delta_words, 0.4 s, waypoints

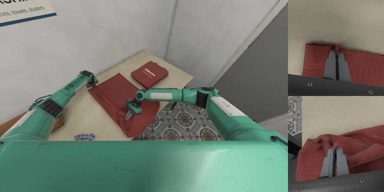R -120 670 273, -50 72 -48, -70 -1 72, 4. L -497 724 617, -26 93 26, 72 0 70, 3. Base. Head 0 55. Camera 1560, 0 82 57, 100 0 0

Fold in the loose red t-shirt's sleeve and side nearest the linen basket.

R right 28 down 20 away 32 tipaway 0 open 2 L left 1 cw 1 close 3 B500500500
